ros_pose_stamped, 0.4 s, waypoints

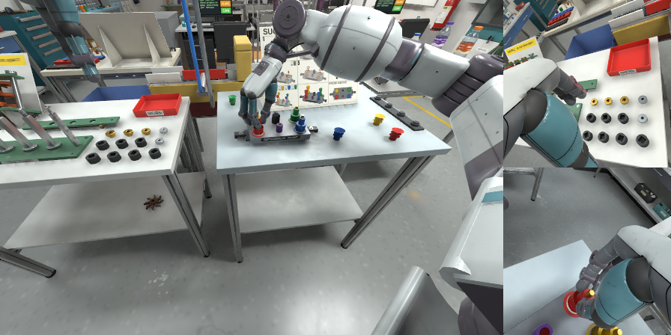R 624 -386 77, -1 -2 -100, 3 100 -2, 7, tips 21 44 153, 34 73 154, 9 72 153. L 768 -46 265, 0 0 -100, -100 0 0, 119, tips 22 14 152, 30 -130 154, 6 -130 154. Base. Camera 240 -51 378, 55 -44 -71, -62 -78 0
right_pose: {position: {x: 0.6238, y: -0.3864, z: 0.0766}, orientation: {x: -0.013, y: -1.000, z: 0.012, w: 0.004}}
right_gripper: {position: 0.0075}
right_thumb: {thumb_x: 0.0209, thumb_y: 0.0442, thumb_z: 0.1529}
right_index: {index_x: 0.0339, index_y: 0.0726, index_z: 0.1537}
right_middle: {middle_x: 0.0087, middle_y: 0.0716, middle_z: 0.1534}
left_pose: {position: {x: 0.7679, y: -0.0457, z: 0.2650}, orientation: {x: 0.707, y: -0.707, z: 0.000, w: 0.000}}
left_gripper: {position: 0.1190}
left_thumb: {thumb_x: 0.0215, thumb_y: 0.0136, thumb_z: 0.1519}
left_index: {index_x: 0.0299, index_y: -0.1297, index_z: 0.1536}
left_middle: {middle_x: 0.0058, middle_y: -0.1302, middle_z: 0.1545}
base: {forward: 0.0000, left: 0.0000, turn_left: 0.000}

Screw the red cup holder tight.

right_pose: {position: {x: 0.6219, y: -0.3844, z: 0.0764}, orientation: {x: -0.399, y: -0.917, z: 0.004, w: 0.001}}
right_gripper: {position: 0.0000}
right_thumb: {thumb_x: 0.0245, thumb_y: 0.0643, thumb_z: 0.1459}
right_index: {index_x: 0.0319, index_y: 0.0656, index_z: 0.1517}
right_middle: {middle_x: 0.0084, middle_y: 0.0650, middle_z: 0.1504}
left_pose: {position: {x: 0.7680, y: -0.0451, z: 0.2649}, orientation: {x: 0.707, y: -0.707, z: 0.000, w: 0.000}}
base: {forward: 0.0000, left: 0.0001, turn_left: 0.000}
